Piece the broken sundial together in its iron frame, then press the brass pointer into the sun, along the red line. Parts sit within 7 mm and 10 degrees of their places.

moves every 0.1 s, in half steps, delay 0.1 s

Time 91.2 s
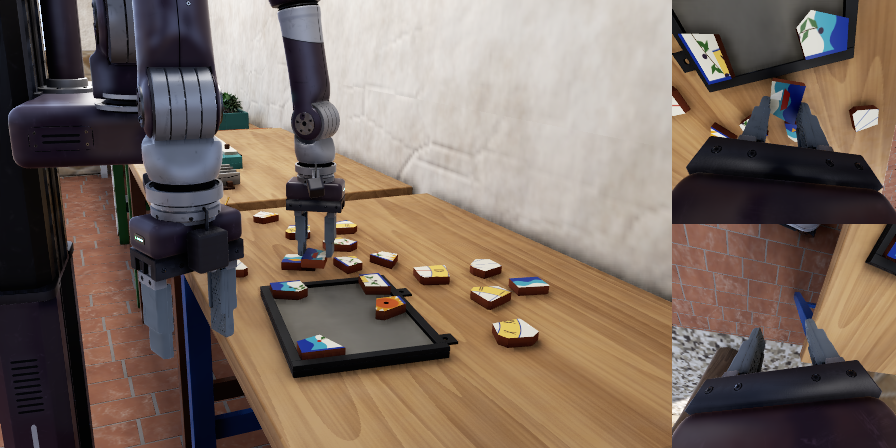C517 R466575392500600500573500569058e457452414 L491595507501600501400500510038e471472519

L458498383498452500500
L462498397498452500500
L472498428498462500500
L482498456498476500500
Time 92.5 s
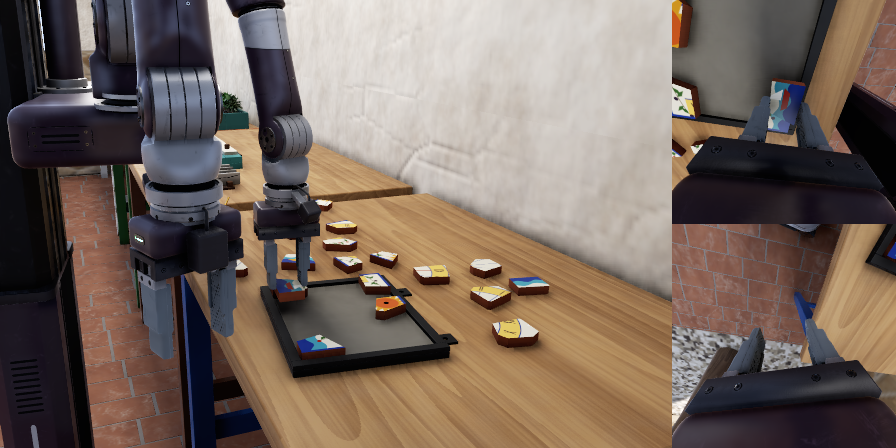C517 R466575392500600500572500569058e457452414 L483597483500600500404500473038e462476504

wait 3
R499498504 L499498504
hold
hold
R500498502
hold
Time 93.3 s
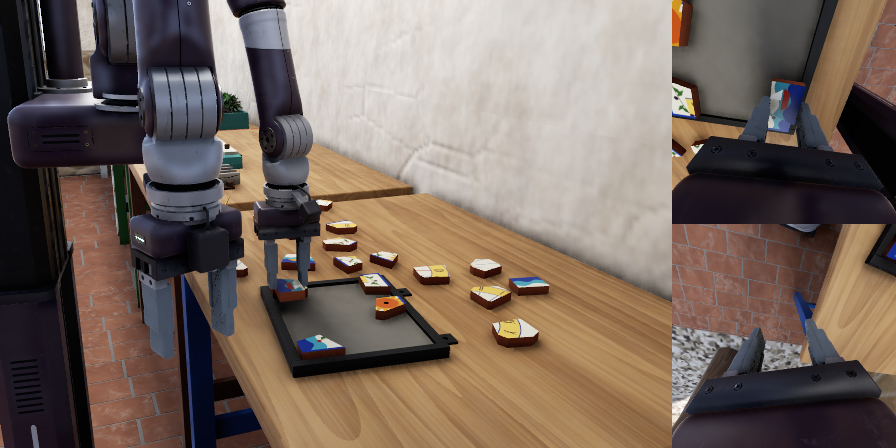C517 R466575392500600500572500569058e457452414 L483597483500600500404500473038e462476505

hold
L500500500
L502502500
L502504500
L500508502
L498510502
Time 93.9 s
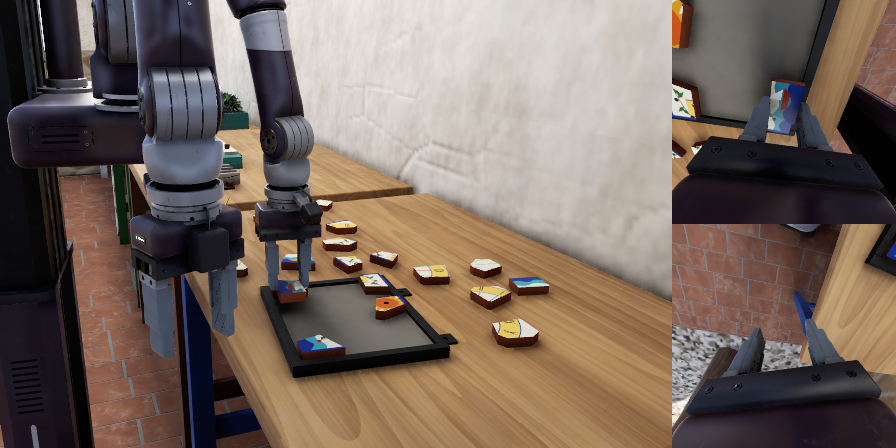C517 R466575392500600500572500569058e457452414 L483598483500600500404500473038e463477504

L498510502
L500510502
L499510504
L497506504
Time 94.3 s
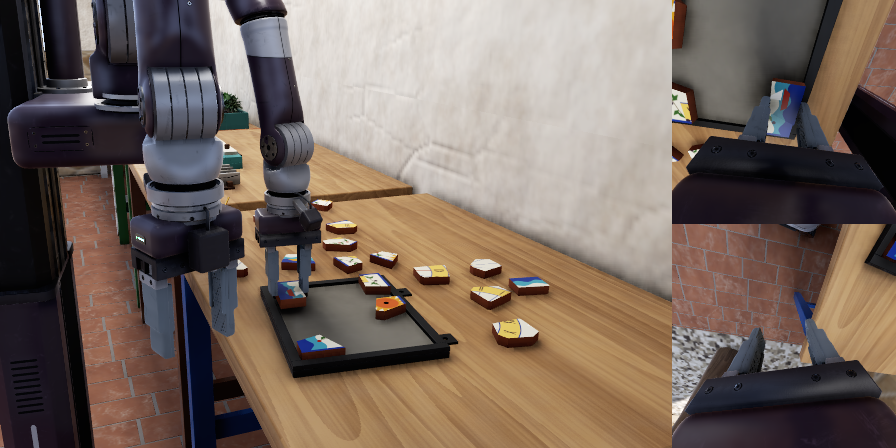C517 R466575392500600500572500569058e457452414 L483600483500600500404500473038e463480504

L495502505
hold
hold
hold
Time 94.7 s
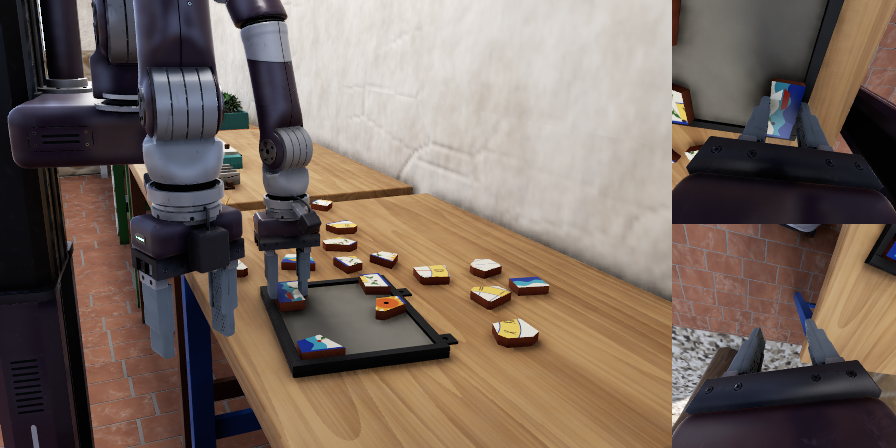C517 R466575392500600500572500569058e457452414 L483601484500600500404500473038e463480504

L498498500500500500510
L498498502500500498503
L498498502
hold
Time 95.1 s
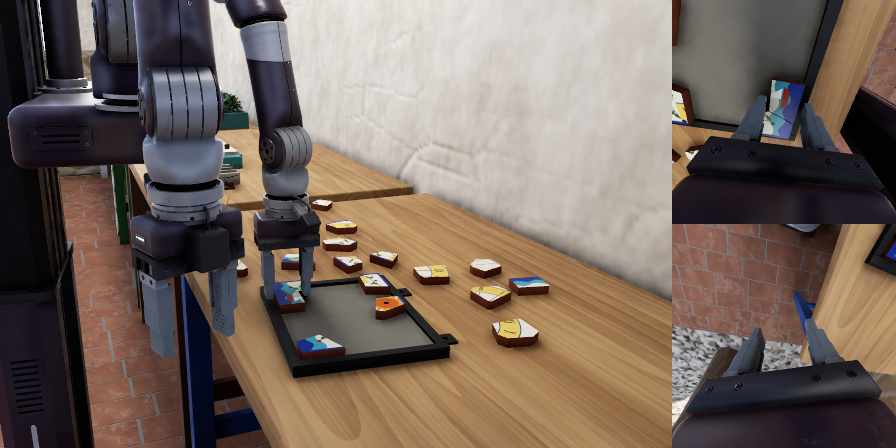C517 R466575392500600500572500569058e457452414 L482601484501600500404501473041e463480504

hold
hold
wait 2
R505500519500498500506 L500488502
R513504543500494500500 L499478504
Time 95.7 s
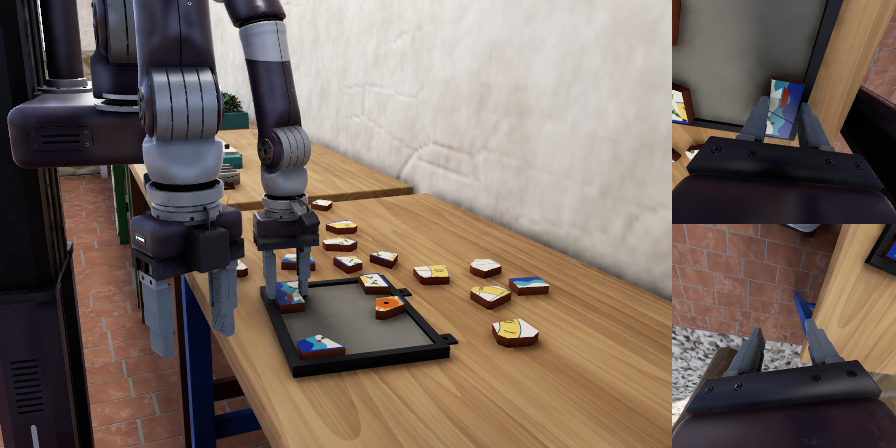C517 R467575393500600500572500569064e457452415 L482600484501600500404501473041e463479504

R522512579500488500500 L502480521
R529516607500484500500 L508490544
R534520626500482498500e546510557 L514496578e512494514
R533520632500482498500e528510538 L517494607500500502500e536482559
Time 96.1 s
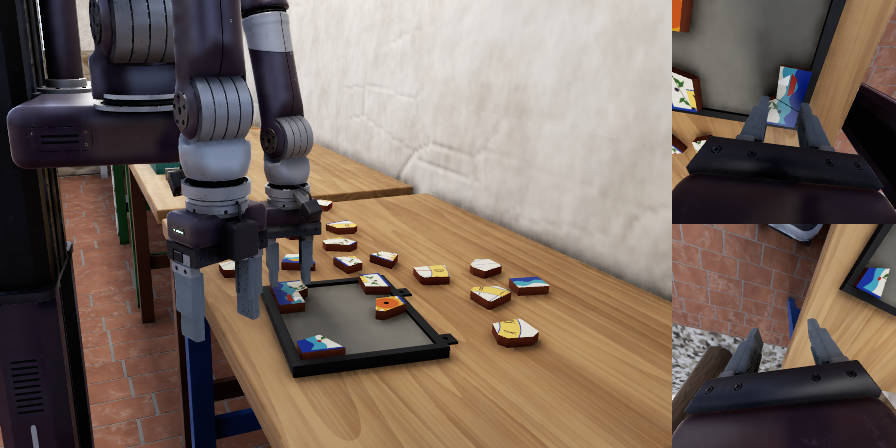C517 R474580417500600500563500577064e466453423 L485598495501600500404501473041e465475509

R528522635500482500500 L518486625
R529520633500482500500 L517476629
R522524634502480500500 L512472634
R498498500500500500500 L498498502500500500500
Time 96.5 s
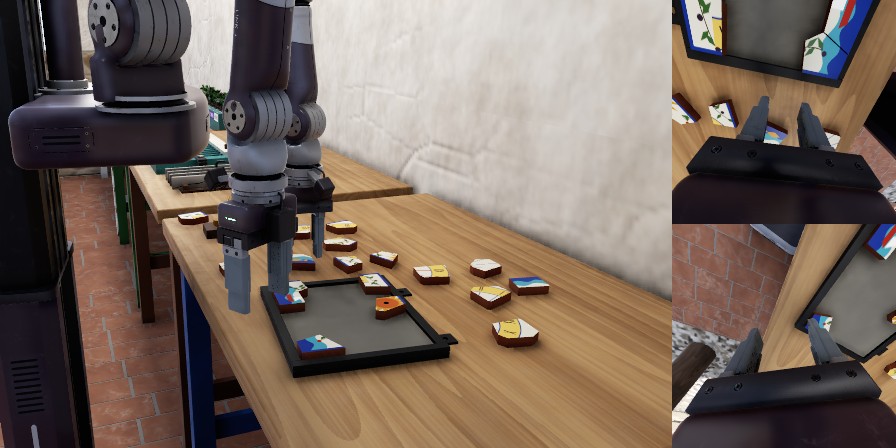C517 R479584441499600499554501584064e481457441 L488594519500600499404500473041e473469527

hold
L490506453
hold
R501498506
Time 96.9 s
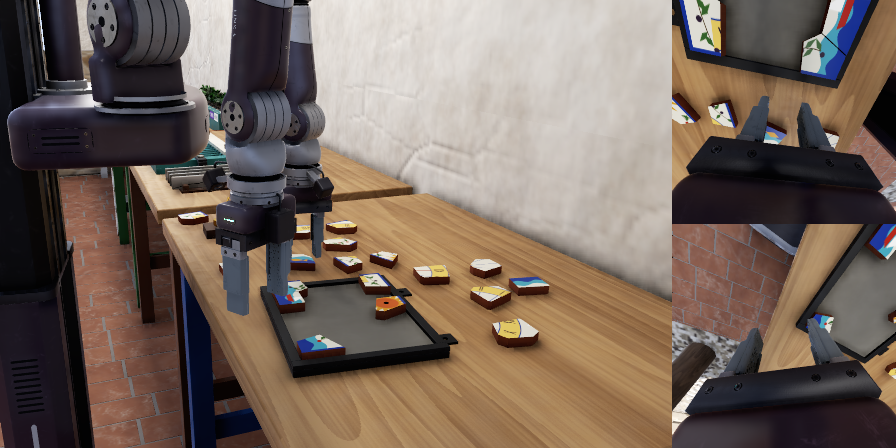C517 R477583433499600500557501582064e477456435 L487595511501600500404500473041e471471521

hold
R510500512
R524502514500498500500
R547506531500494500500 L496496509
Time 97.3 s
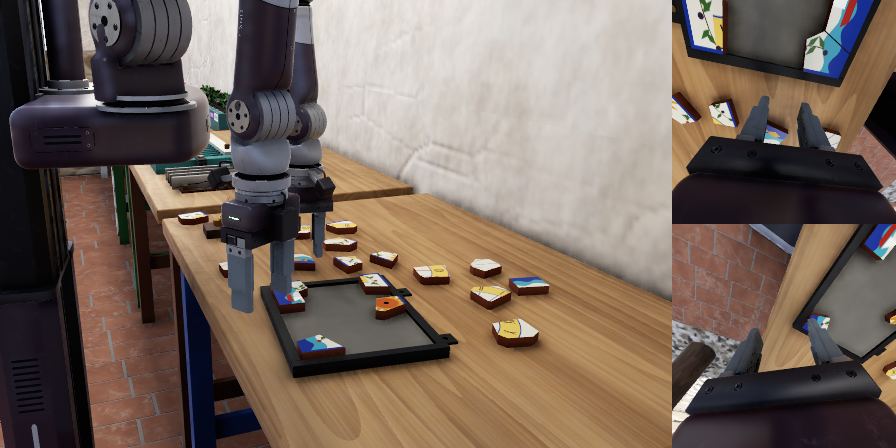C517 R481583436499600499556501583064e479456437 L487595512500600499404500473041e471471522

R572510554500490500500 L497494530
R590512575500488500500 L498488567
R596514587500488498500 L498480599
R591514594500486498500 L496476621
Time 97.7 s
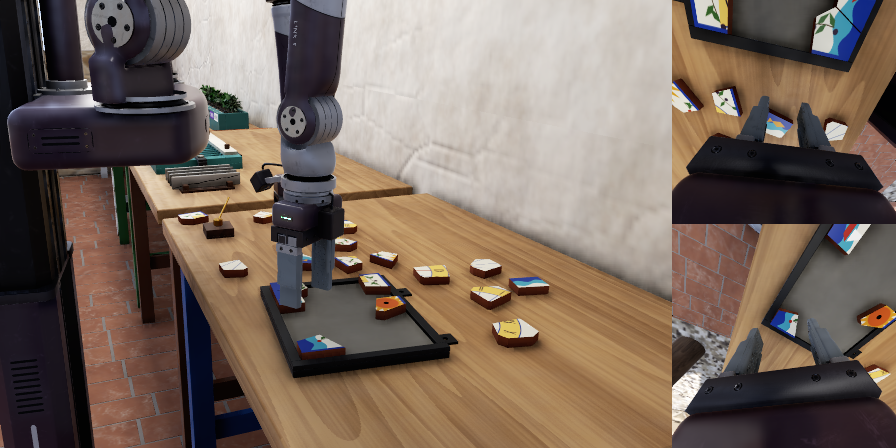C517 R499587452499600499549502587064e493459452 L487592527500600499404500473041e473468531

R586514599502484498500 L492474631
R573516603502484498500 L490474630
R558516606502484498500 L490476622
R540514603500484498500 L492480612
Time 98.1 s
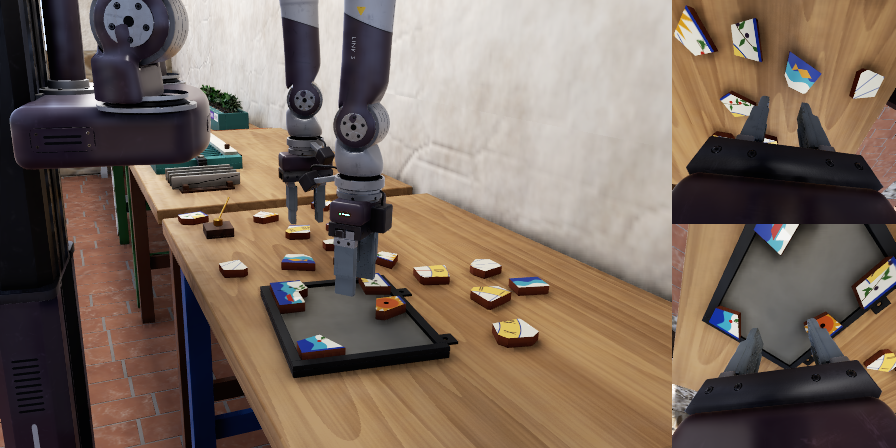C517 R512590471499600499540501592064e505464471 L487588550501600499404500473041e472462552

R524512594500486498500 L492482600
R511510585500488498500 L492484590
R503510586502488498500 L494484588
R486514599502486500500 L495480605
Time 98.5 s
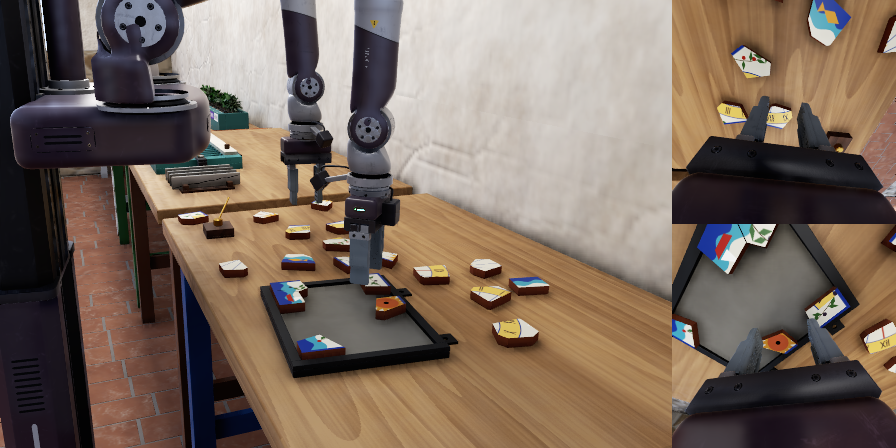C517 R514594490500600499531501595064e506467488 L486584570501600499404500473041e469459568

R467516612500484500500 L496476623
R450516619500482498500 L496474635
R436514614500484498500 L496474633
R426508606502486500500 L497476619
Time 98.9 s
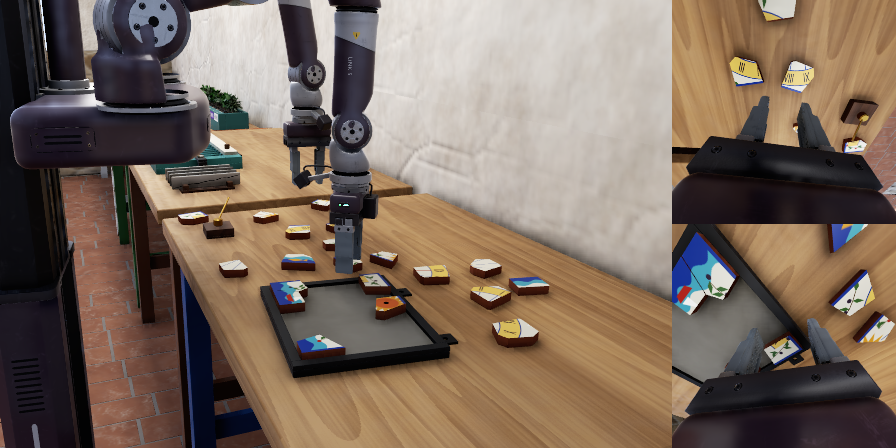C517 R504598513501600499520501598064e497471509 L486579597501600498404500473041e463457585

R419504597502486500500 L496478601
R422506583502488500500 L497484571
R429512568502490500500 L498490542
R448512550502492500500 L501494518
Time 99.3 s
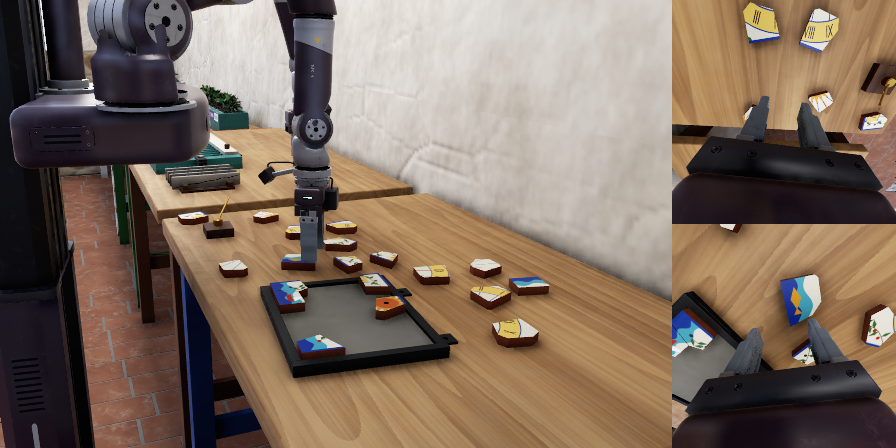C517 R487600531501600499511501599064e482474525 L485576613500600499404500473041e460457594

R468510531
R487514514
R496518501
R500516498
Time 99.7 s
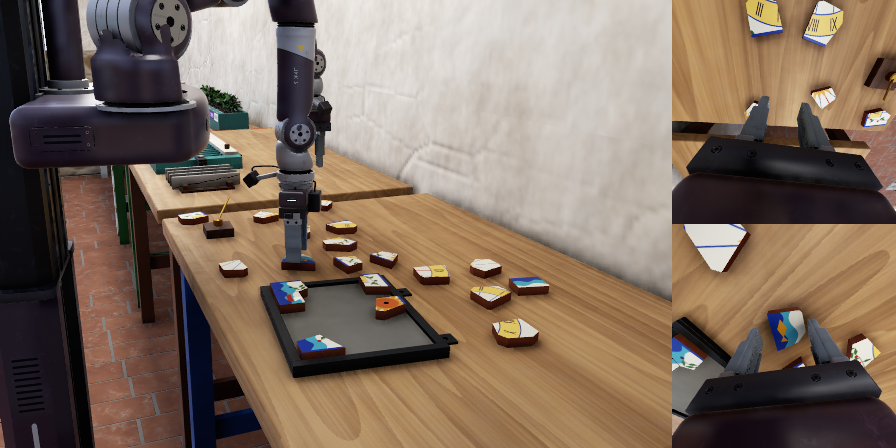C517 R483604535501600499509501600064e478477529 L485576614500600499404500473041e459457594

R500510500 L498498500
R500506500
hold
hold
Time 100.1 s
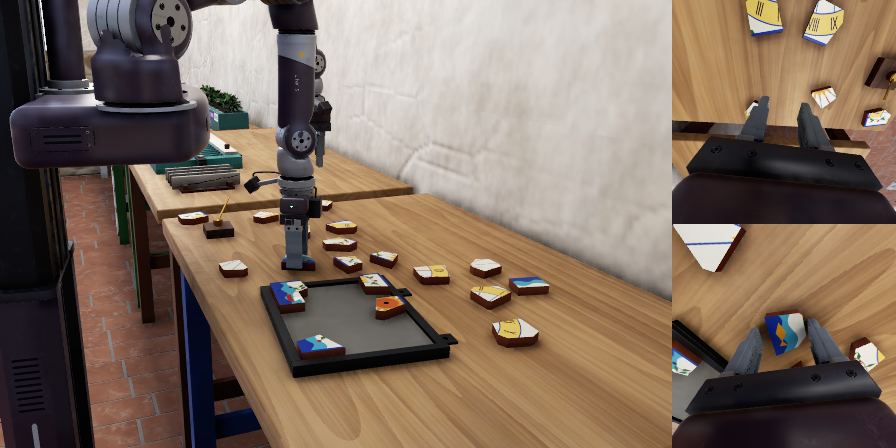C517 R483605535501600500509500600064e478479528 L485576614500600500404500473041e459457594

hold
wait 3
R497500495 L499498496
R497500493 L499496494
R497498493
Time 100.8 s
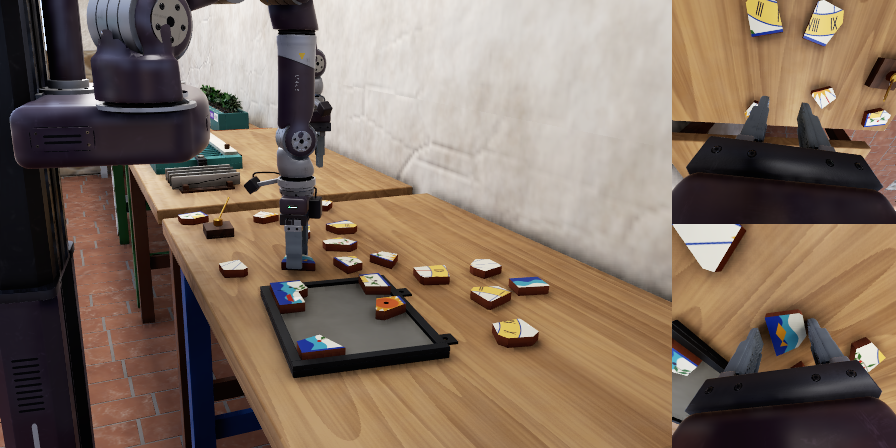C517 R483606535500600499509500600064e478479528 L485576614500600500404500473041e460457594

L499498496
hold
hold
R499498504500498500500
R501496508
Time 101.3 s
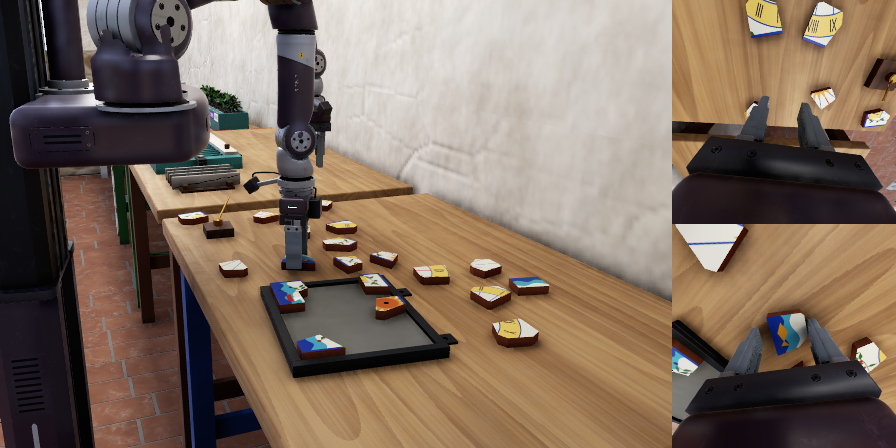C517 R483605535501600500509500600064e478479528 L485576614500600500404500473041e460457594

R501496506
hold
hold
hold
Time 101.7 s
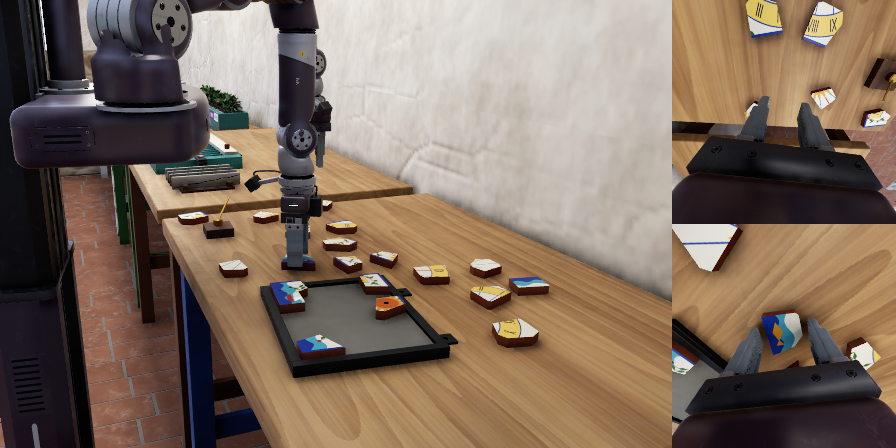C517 R483605536500600500509500600064e478479529 L485576614500600500404500473041e460457594

R498500498502500500470
hold
R498498498
hold
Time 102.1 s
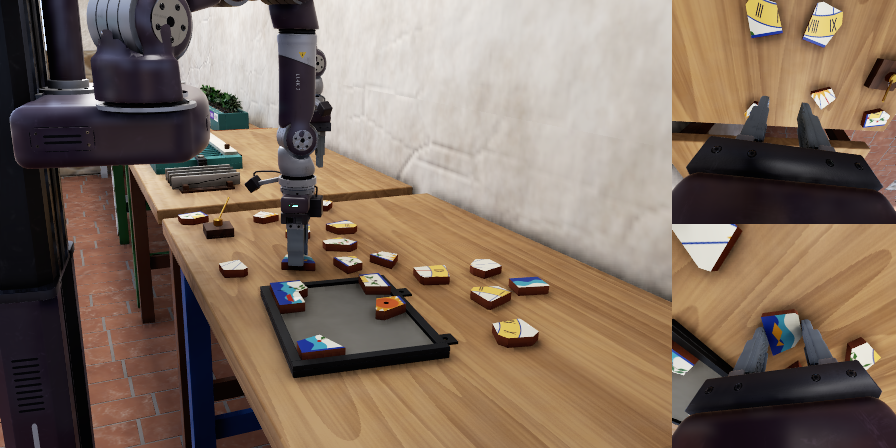C517 R483605536500600500509500600047e478479528 L485576614500600500404500473041e460457594

hold
hold
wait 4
R498480498 L504512513500490500522
R499464494 L510532534500476500500
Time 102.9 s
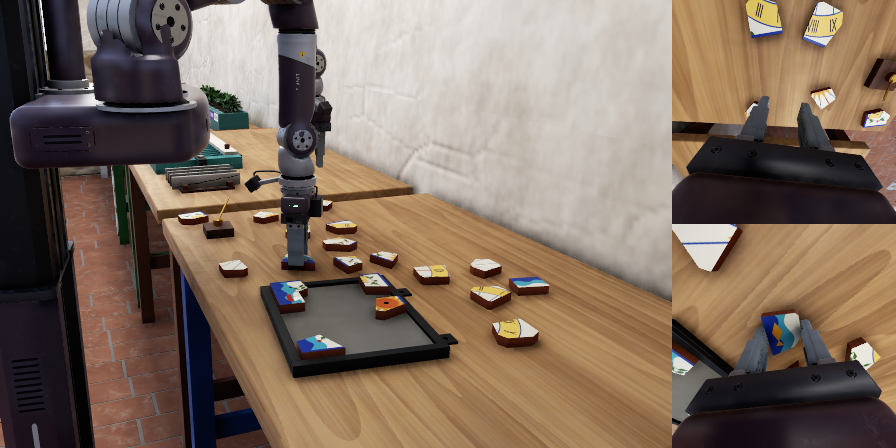C517 R483605536500600500509500600047e478478528 L485576614500600500404500472046e460458594

R500458480498502500500 L519560564500454500500
R503464462498508500500 L525580584502440500500
R505472440500516500500 L525578584502440500500
R504482421500522500500 L520564571502450498500
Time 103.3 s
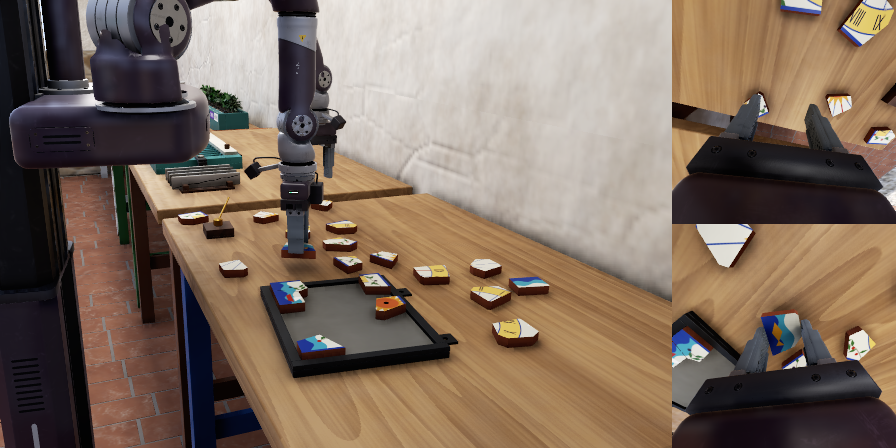C517 R484597532501600500512500599047e479470522 L490590628499600499419499442063e464475605

R501486405500530500500 L516550556502458498500
R504492391500542500500 L513538541504468499500
R506498379498552500500 L509528530504478499500
R509500374498556500500 L503522515
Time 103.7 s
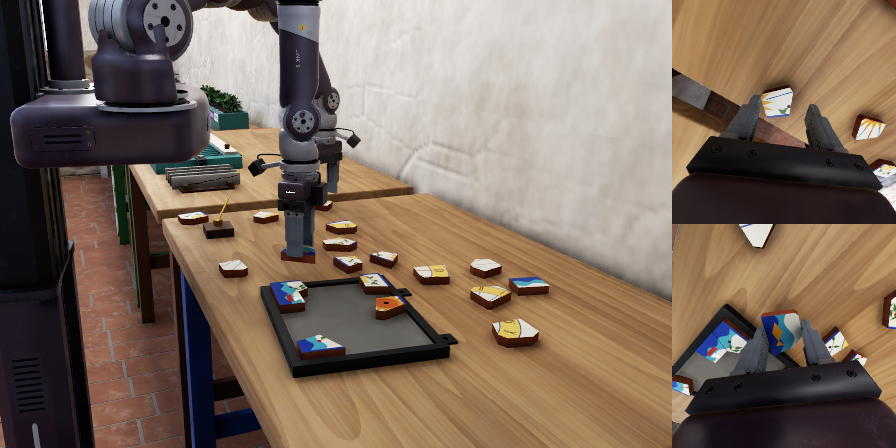C517 R486594512500600501536499593047e479468502 L493600640500600500437500422063e464487610

R509500374498558500500 L501520504
R509500374498560498500 L500516498
R508500375498560498500 L498510498
R508500375498560500500 L498504498
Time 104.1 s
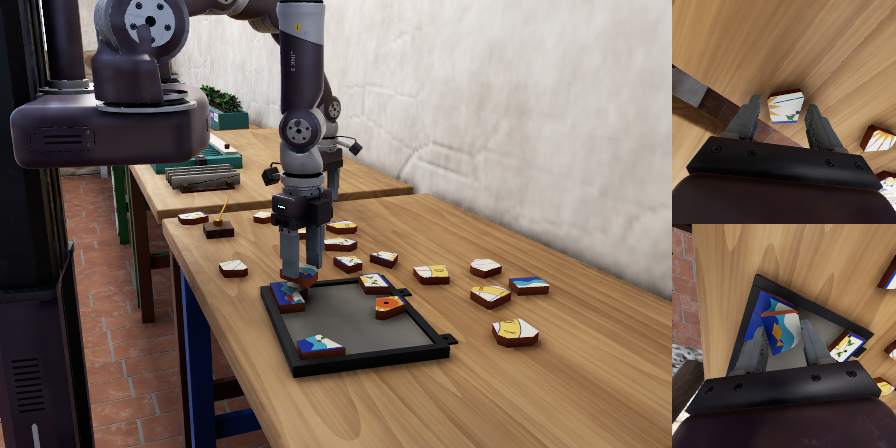C517 R489594483501600501575499566047e479468479 L493604641500600500439500421063e465491611

R508502379498558500500
R508502390496552499500
R509500406496544499500
R504498434498532500500
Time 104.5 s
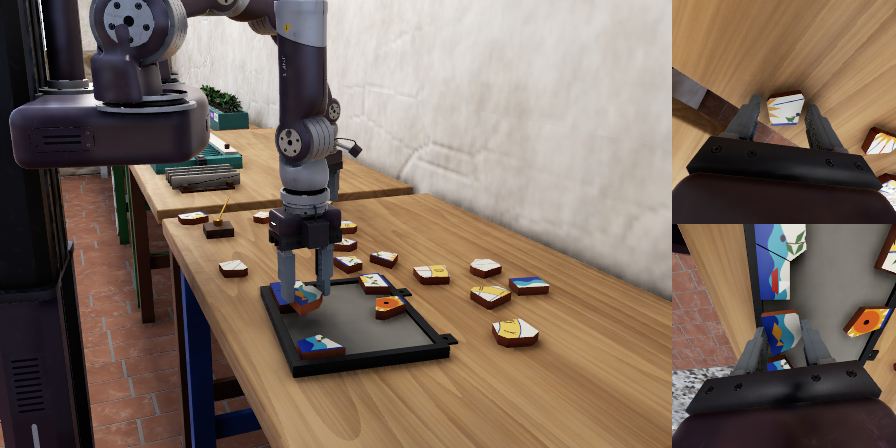C517 R491595463501600501593499538047e481469461 L493605641500600501439501421063e465491611

R501500460498518500500
R499504482498508500500
R499510494
R500508500
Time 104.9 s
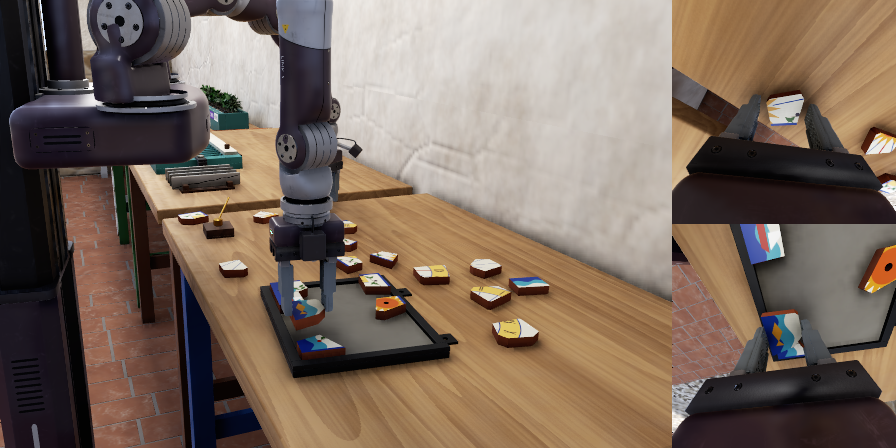C517 R492596455501600500596499526047e482470457 L493605641500600501439501421063e465491611

R498506500
hold
hold
hold
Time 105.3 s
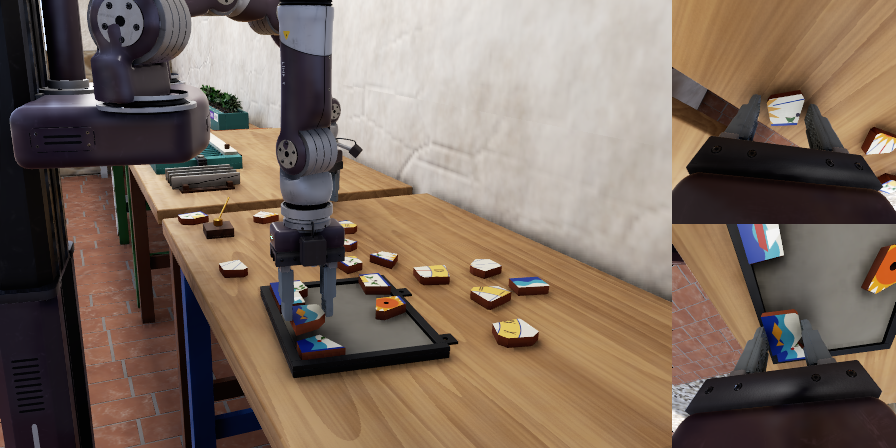C517 R492597455501600500596499526047e482471457 L493605641500600501439501421063e465491611

hold
hold
R500500500
hold
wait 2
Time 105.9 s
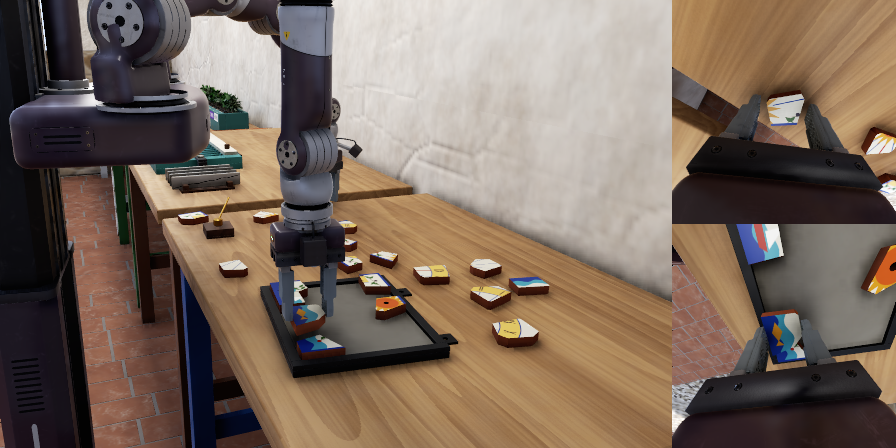C517 R492597456501600500596499526047e482471457 L494605641500600501439501421063e465491611

hold
R500500500
R500504500500502500500
R500508500
R498510500
R498510500
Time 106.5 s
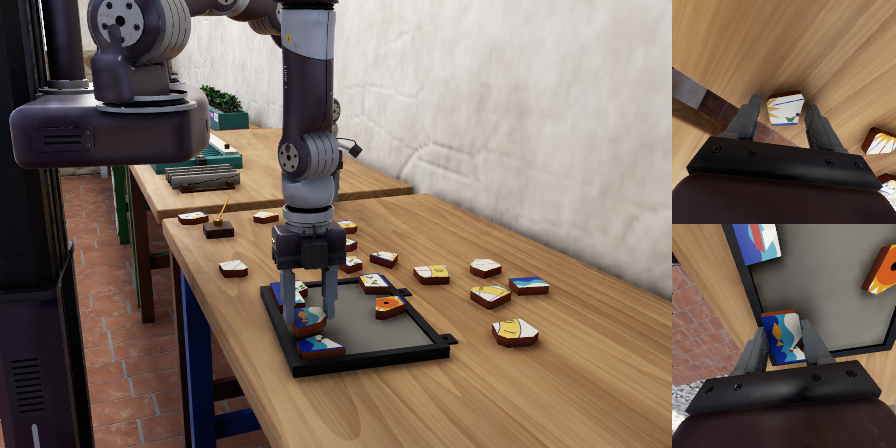C517 R492599456501600500597499526047e482472457 L494605641500600501439501421063e465491611

R498510500
R496510499
R498510498
R498508498
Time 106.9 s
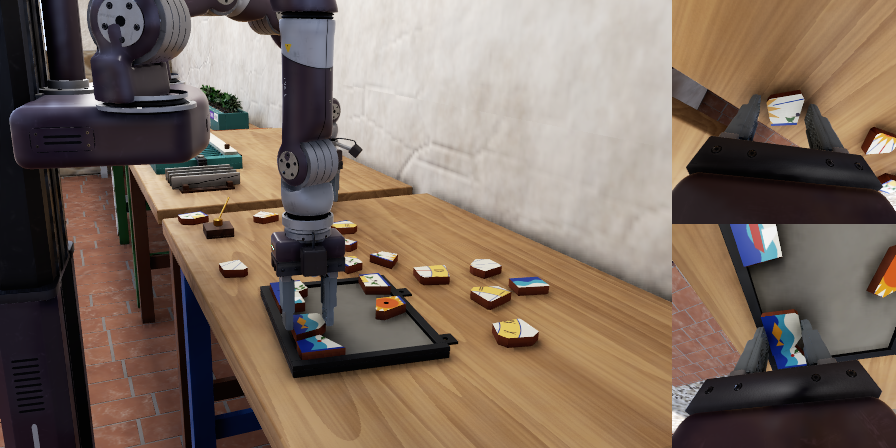C517 R492601456501600500597499525047e482475457 L493605641500600501439501421063e465491611

R497506495
hold
R497498495
hold
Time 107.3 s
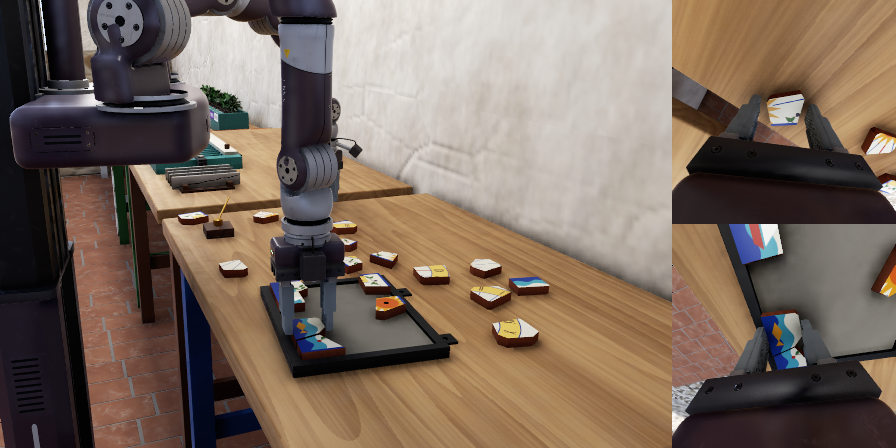C517 R492602455501600500597499525047e482476457 L494605641500600501439501421063e465491611

hold
R498500500500500500510 L498498500500500500470
R498500500500500500507
hold
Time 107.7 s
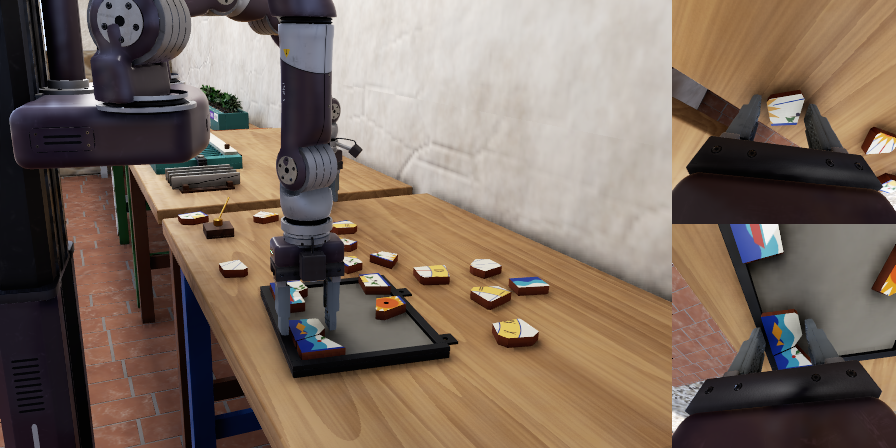C517 R492602455501600500597499525054e482476457 L493605641500600501439500421046e465491611

hold
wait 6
R498482498 L500482498
R501470496 L501464496
R510476488 L501456482500508500500
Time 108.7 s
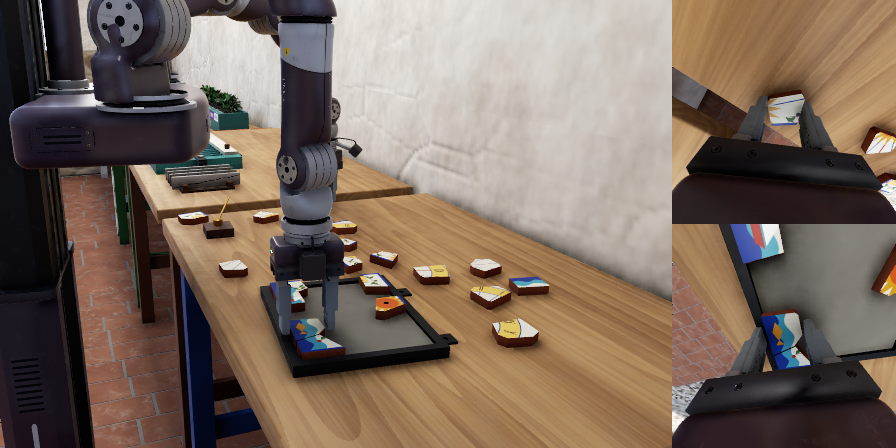C517 R492599455501600500597499525054e482473457 L494601641500600501439501421046e464488610

R521486475 L504462458500518500500
R529460452 L509476426500532500500
R531424432 L516488403500544500500
R505408426502500502500 L517496385498552502500
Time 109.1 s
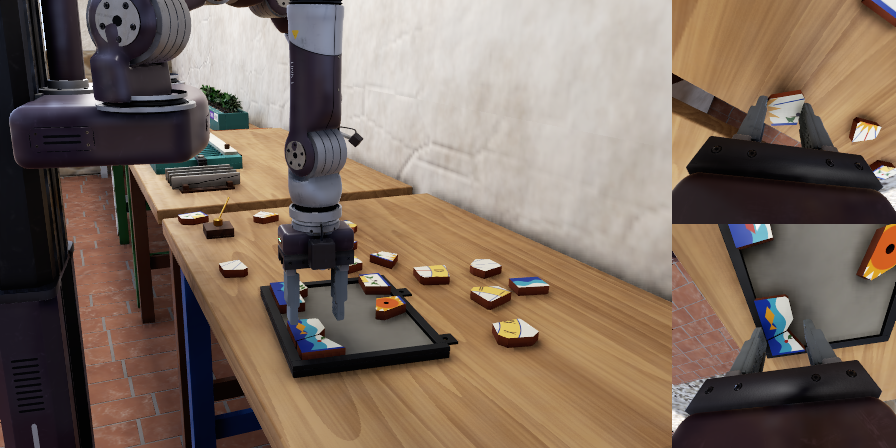C517 R497592448501600500597499526054e488464449 L495597630500600501427501432046e467480603

R470410430 L517498375498558502500
R456434449 L515498371498560500500
R462460473 L517498371498560498500
R477484490 L519498371498560500500
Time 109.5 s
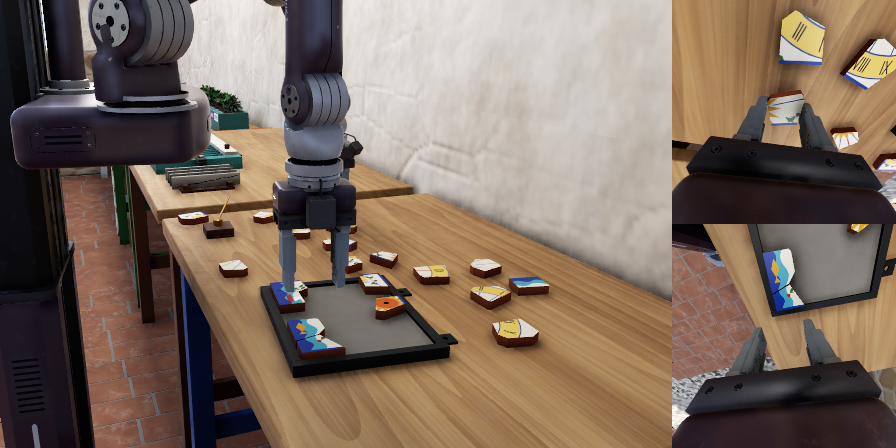C517 R492575435500600501597499525054e483449440 L500596601500600501404501472046e474476588

L522500370498560500500
L522500370498560500500
L520500369498560500500
L519498371498560500500
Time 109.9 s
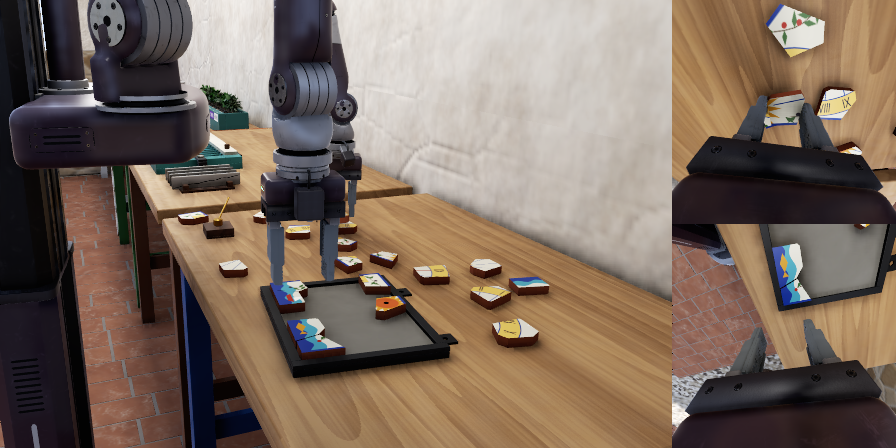C517 R492575435500600500597500525054e483449439 L504597577500600501400500510046e479474569

L519498371498560500500
L519498371498560500500
R498498502 L522498370498562500500
L522492370498562500500
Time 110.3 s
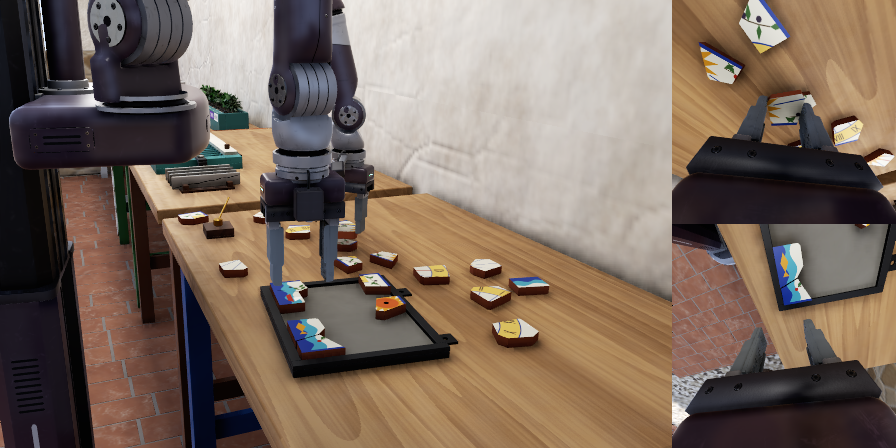C517 R491575435500600500597500525054e483449439 L509596550500600501414500551046e481475549

L522486370498560500500
L522486370498560500500
L519494371498560500500
L521498372496560501500
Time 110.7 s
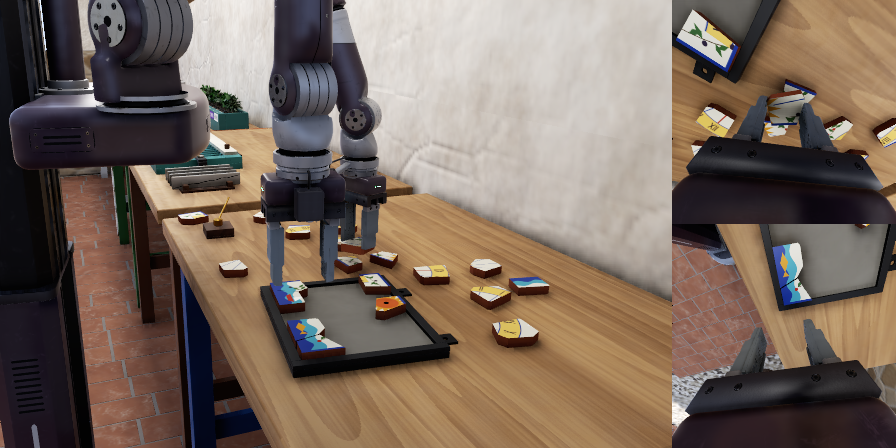C517 R491575435500600500597500525054e483449439 L514594520501600501448499585046e479478531

L521498372496560499500
L520498380498556500500
L517496393498550500500
L513494419498538500500
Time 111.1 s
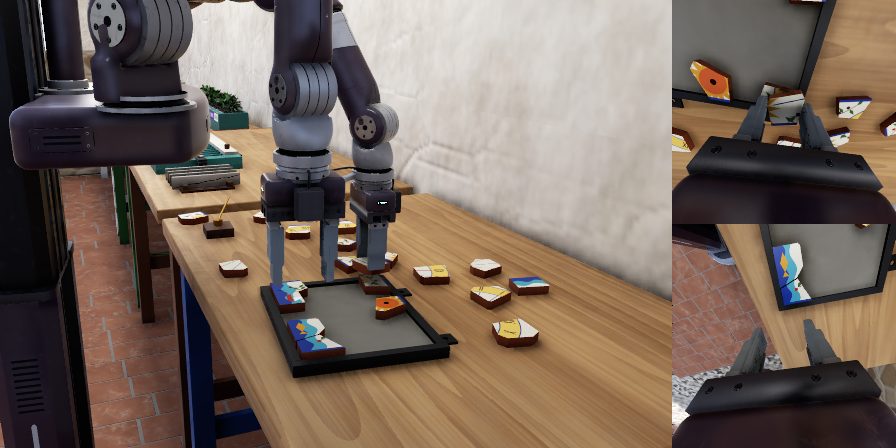C517 R491575435500600500597500525054e483449439 L518594495500600501485499599046e477486518

L507494448498524500500
L503502474498512500500
L501508492
L500508500
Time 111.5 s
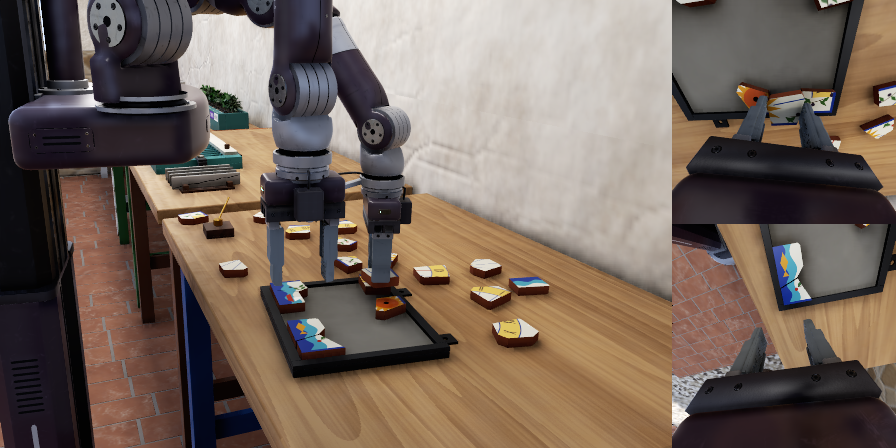C517 R491575435500600500597500525054e483449439 L519595487500600500497500600046e477490515

L500504502
L498502502
L498502502
hold
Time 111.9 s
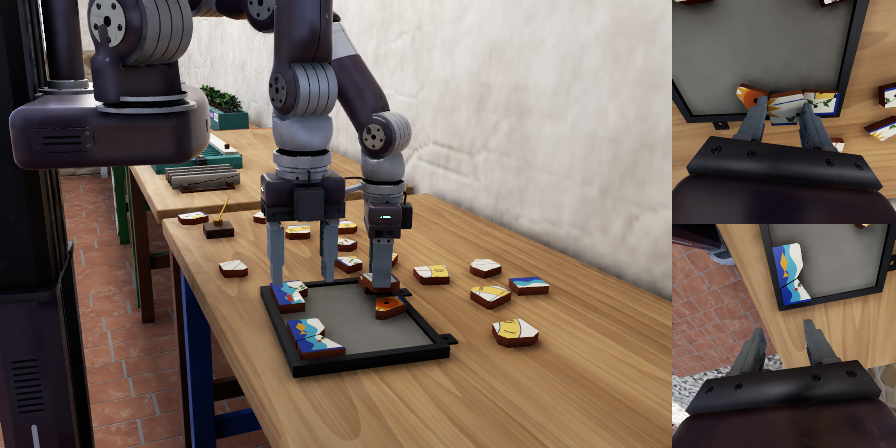C517 R491575435500600500597500525054e483449439 L519596487500600500497500600046e477491515

L498498502
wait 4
R495496503 L497498504
L497498506
hold
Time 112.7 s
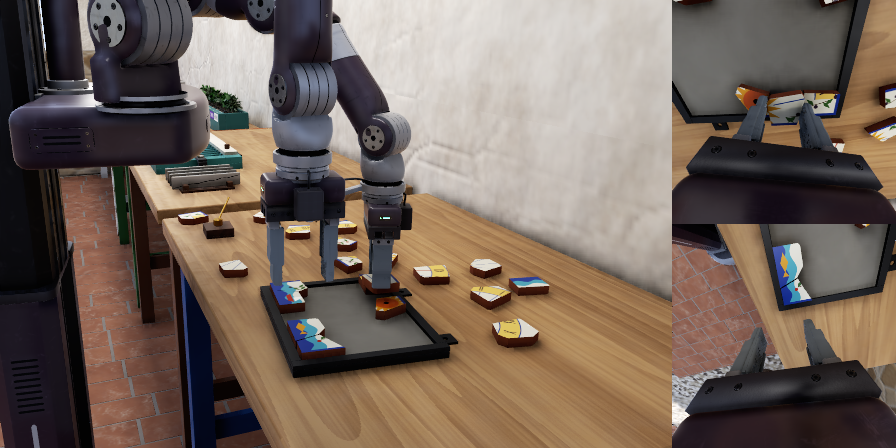C517 R491575435500600500597500525054e483449439 L519596488500600500497500600046e477490515

hold
hold
L496498501
L494498501
L494500501
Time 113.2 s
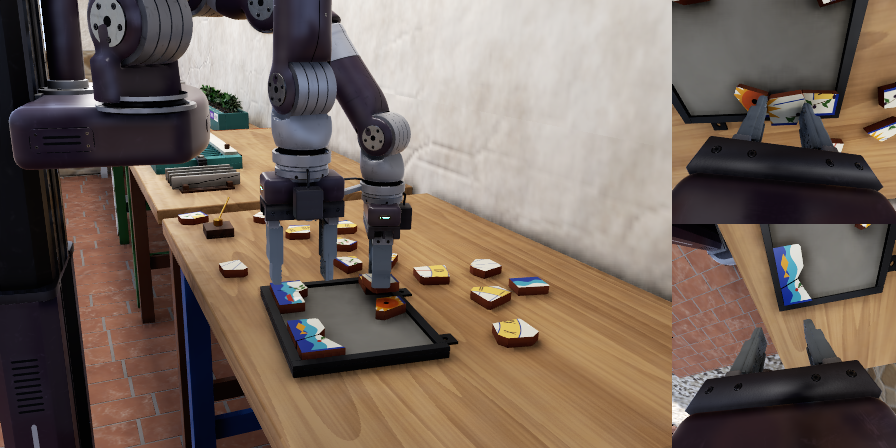C517 R491575435500600500597500525054e483449439 L519596488500600500497500600046e477490515

L496504501
L496508501
L498510502
L498510502
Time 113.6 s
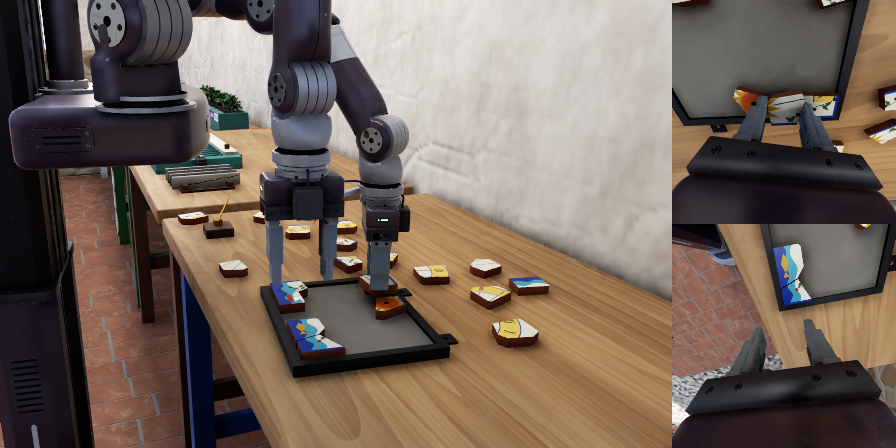C517 R491575435500600500597500525054e483449439 L519598488500600500497500600046e477492515

L498510502
L498510502
L498508500
L502502500
